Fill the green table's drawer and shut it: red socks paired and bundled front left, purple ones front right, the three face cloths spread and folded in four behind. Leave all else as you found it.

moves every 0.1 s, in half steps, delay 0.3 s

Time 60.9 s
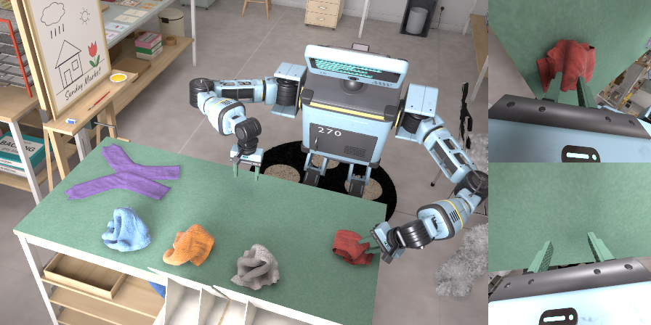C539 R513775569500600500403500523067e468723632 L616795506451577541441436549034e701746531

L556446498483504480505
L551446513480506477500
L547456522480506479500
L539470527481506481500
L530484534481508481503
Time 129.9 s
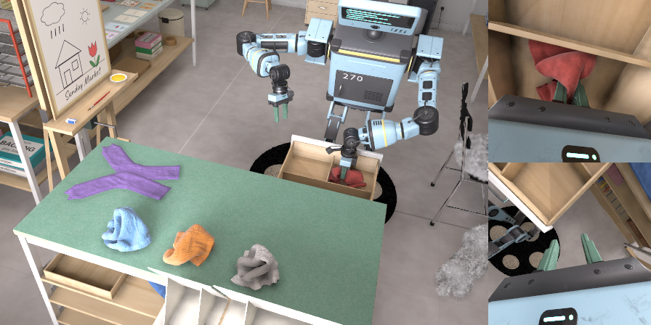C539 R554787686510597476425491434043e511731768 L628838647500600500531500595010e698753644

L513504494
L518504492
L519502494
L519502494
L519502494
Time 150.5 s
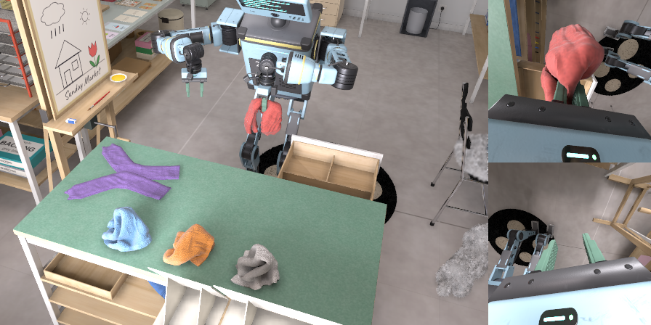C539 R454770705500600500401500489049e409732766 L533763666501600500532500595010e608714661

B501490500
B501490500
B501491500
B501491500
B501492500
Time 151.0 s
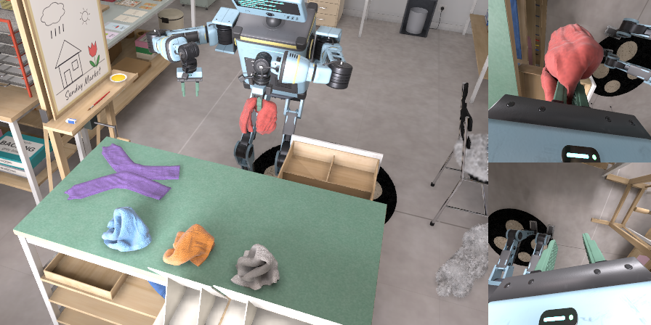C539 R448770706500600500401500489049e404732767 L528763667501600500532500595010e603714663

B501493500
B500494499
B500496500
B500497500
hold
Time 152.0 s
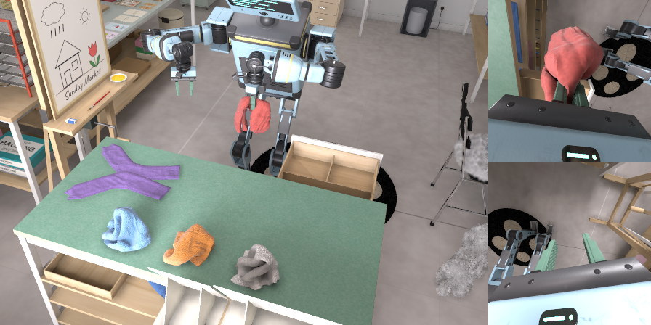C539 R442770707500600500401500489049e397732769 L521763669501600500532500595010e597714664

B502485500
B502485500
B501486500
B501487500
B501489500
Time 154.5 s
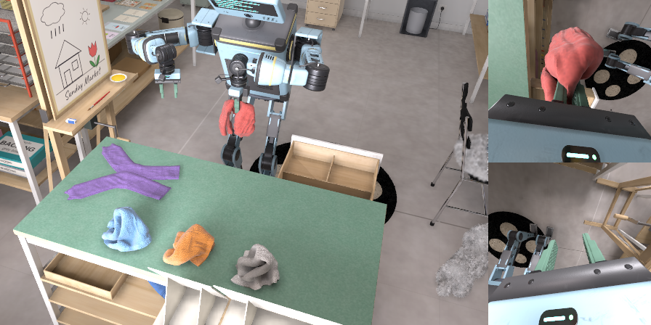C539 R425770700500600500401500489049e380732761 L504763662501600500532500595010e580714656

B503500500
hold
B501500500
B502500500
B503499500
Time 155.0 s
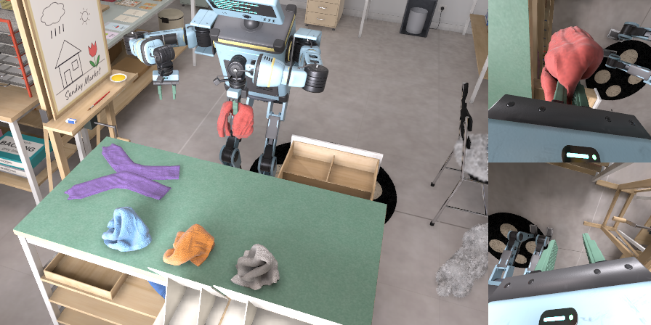C539 R424770697500600500401500489049e379732758 L503763658501600500532500595010e578714654

B504499500
B506499500
B507500500
B508500500
B509499500
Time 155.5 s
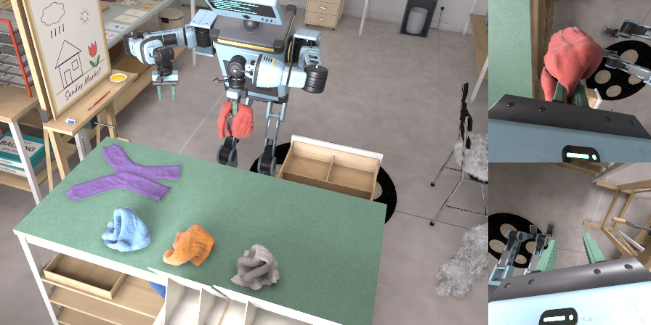C539 R423770696500600500401500489049e379732757 L502763657501600500532500595010e578714652

B510499500
B510499500
B510499500
B510499500
B509499500
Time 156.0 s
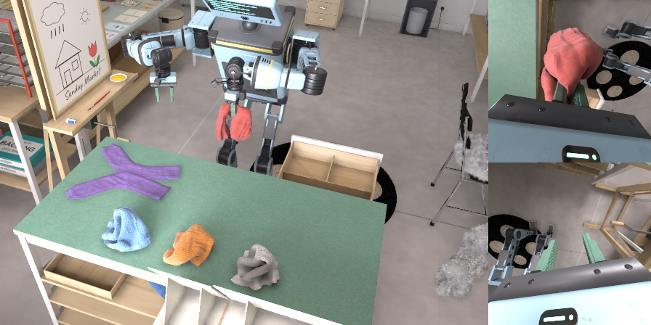C539 R421770692500600500401500489049e377732753 L501763653501600500532500595010e576714648

B509499500
B508499500
B507499500
B506499500
B505499500
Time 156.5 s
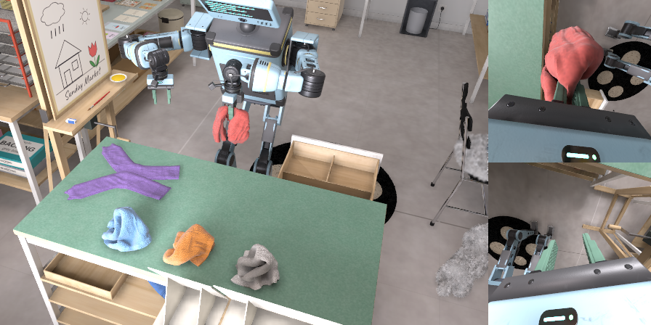C539 R419770687500600500401500489049e375732748 L498763648501600500532500595010e574714643

B503500500
hold
B501500500
B502500500
B503500500
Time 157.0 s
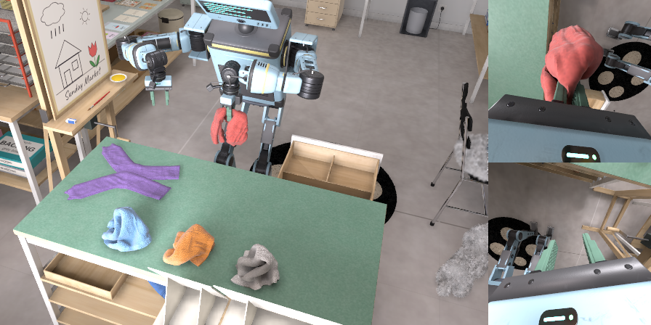C539 R418770684500600500401500489049e373732746 L497763646501600500532500595010e572714641

B504499500
B506499500
B507499500
B508499500
B509499500
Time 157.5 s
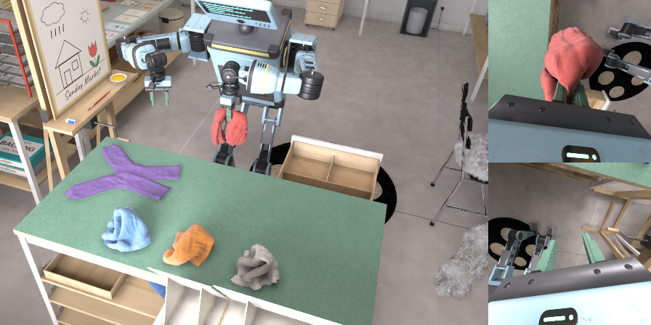C539 R417770683500600500401500489049e373732744 L497763644501600500532500595010e572714639

B510499500
B510499500
B510499500
B510499500
B509499500
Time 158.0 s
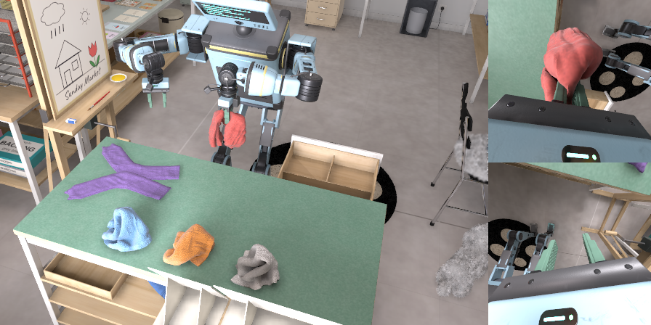C539 R415770679500600500401500489049e371732740 L494763640501600500532500595010e570714635

B509499499
B508499499
B507499500
B506500501
B505500500
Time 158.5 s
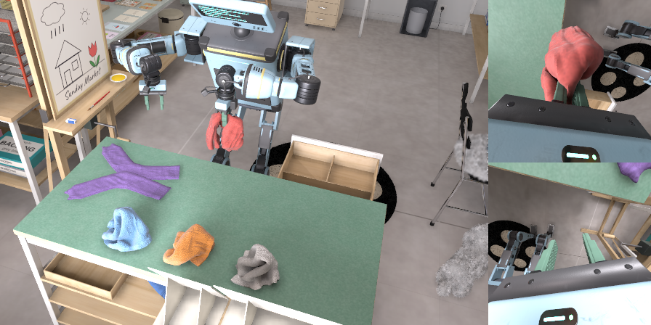C539 R413770674500600500401500489049e368732735 L492763635501600500532500595010e567714630

B503500500
hold
B501500500
B502499500
B503499500
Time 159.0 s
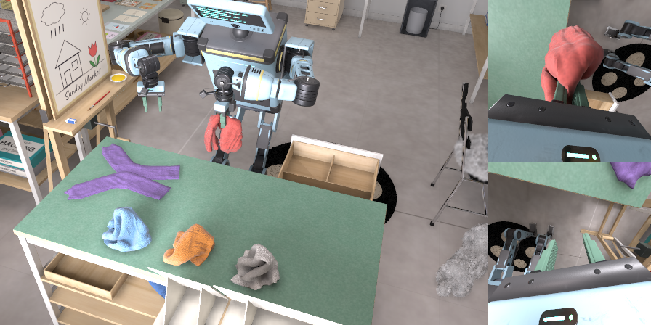C539 R412770671500600500401500489049e367732733 L491763632501600500532500595010e566714627

B504500500
B506500500
B507499500
B508499500
B509499500
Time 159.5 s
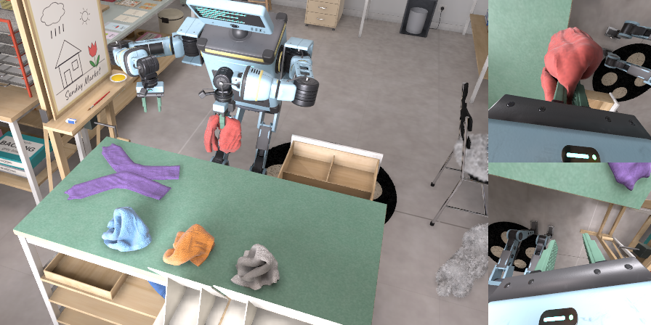C539 R411770670500600500401500489049e367732731 L490763631501600500532500595010e566714626

B509499500
B510499500
B510499500
B510499500
B509499500
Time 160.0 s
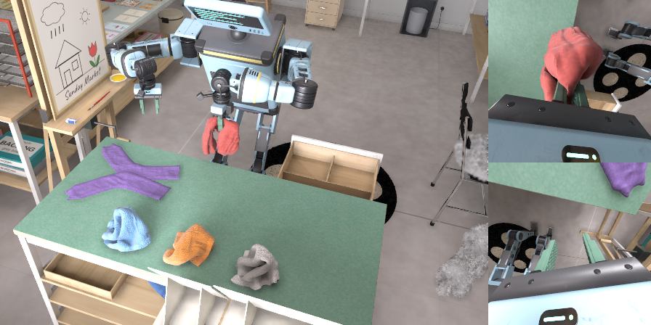C539 R409770666500600500401500489049e365732727 L488763627501600500532500595010e564714622

B509499499
B508499499
B507499500
B506499501
B505500500
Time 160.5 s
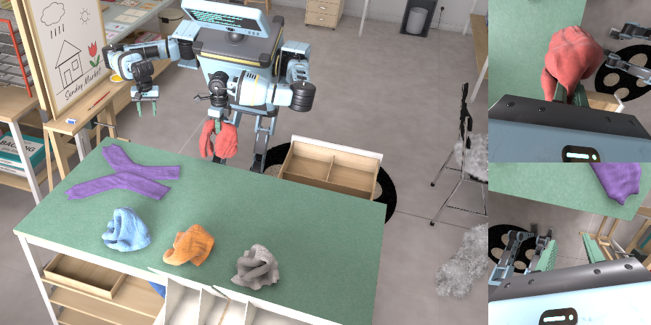C539 R407770661500600500401500489049e363732722 L486763622501600500532500595010e562714617

B504500500
hold
hold
B501500500
B503500500
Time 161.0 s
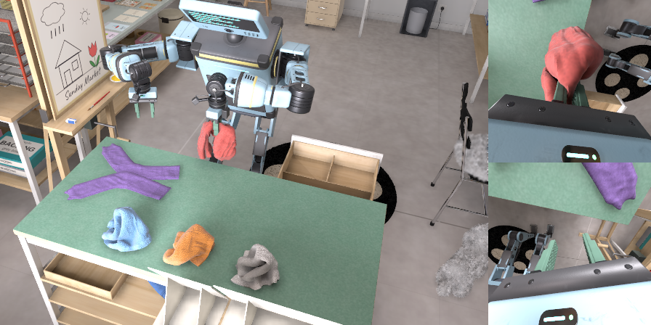C539 R406770658500600500401500489049e361732720 L485763620501600500532500595010e560714614

B504499500
B506499500
B507499500
B508499500
B509499500
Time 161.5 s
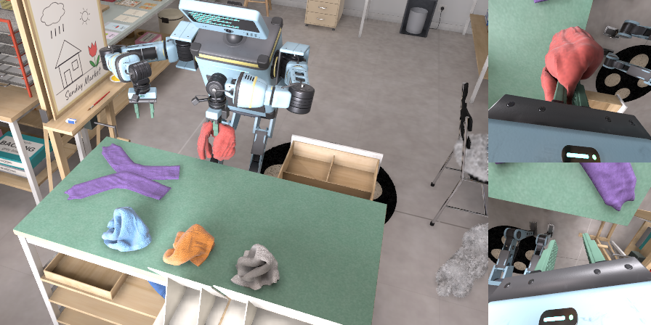C539 R405770657500600500401500489049e361732718 L484763618501600500532500595010e560714613

B509499499
B510499499
B510499500
B510499501
B510499500
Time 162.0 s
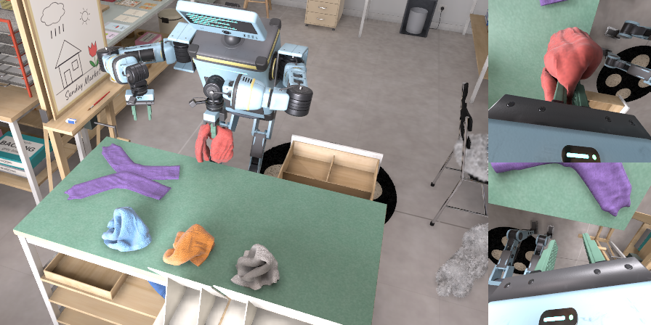C539 R403770653500600500401500489049e359732715 L483763615501600500532500595010e558714609

B509499500
B508499500
B508499500
B507500500
B505500500
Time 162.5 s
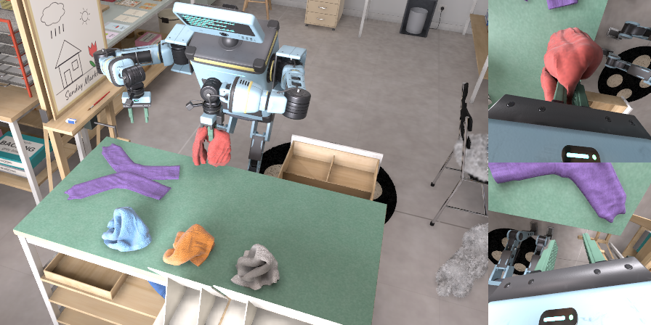C539 R401770648500600500401500489049e356732710 L480763610501600500532500595010e555714604

B503500500
B502500500
hold
B501499500
B502499500
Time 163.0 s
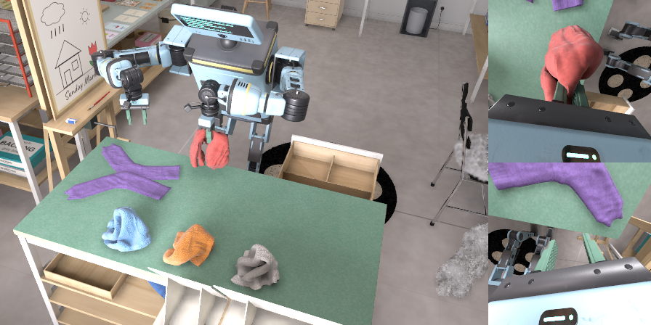C539 R400770645500600500401500489049e355732706 L479763606501600500532500595010e554714601

B504500500
B505500500
B507499500
B508499500
B509499500
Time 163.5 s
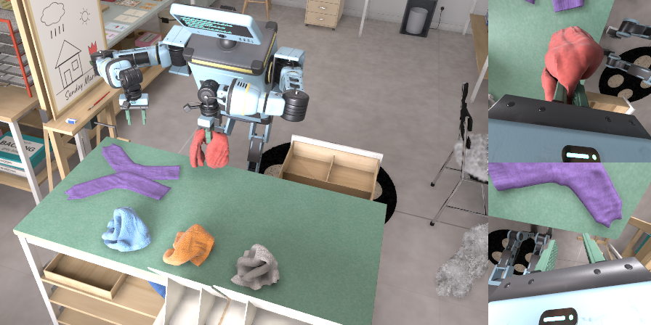C539 R399770644500600500401500489049e355732705 L478763606501600500532500595010e554714600

B509499500
B509499500
B510499500
B510499500
B510499499
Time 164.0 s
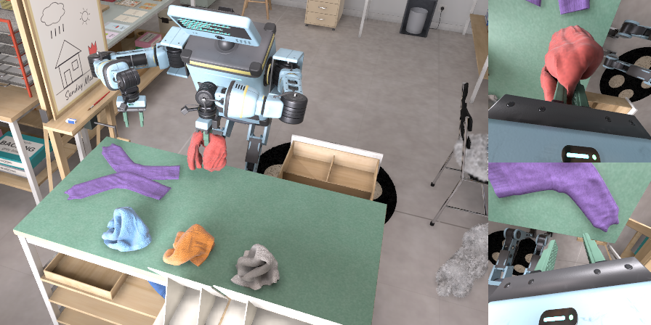C539 R397770640500600500401500489049e353732701 L476763601501600500532500595010e552714596

B509499499
B508499500
B508499501
B507499500
B505500500
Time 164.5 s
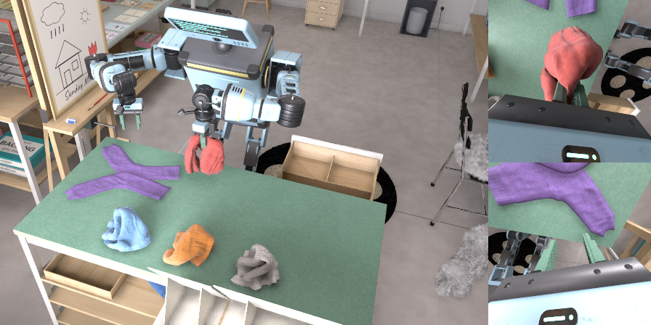C539 R395770635500600500401500490049e350732697 L474763596501600500532500595010e549714591

B504500500
hold
B501500500
B501500500
B503499500
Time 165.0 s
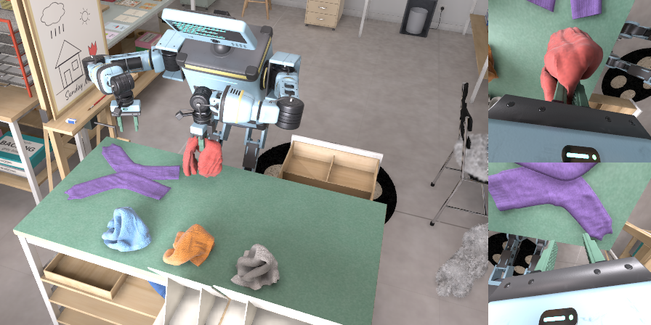C539 R393770632500600500401500490049e349732693 L473763593501600500532500595010e548714588

B505499500
B506499500
B508500500
B509499500
B510499500
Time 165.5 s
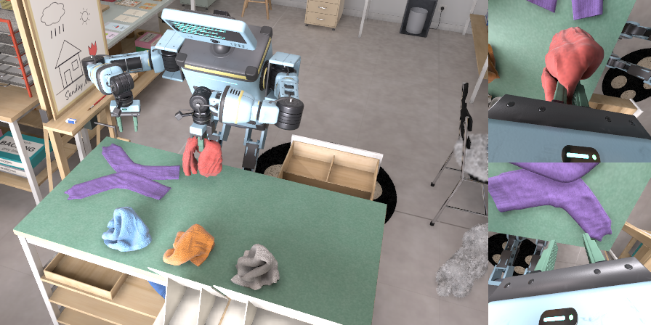C539 R393770631500600500401500490049e348732692 L472763592501600500532500595010e547714587

B510499500
B509499500
B508499500
B507499500
B506499500
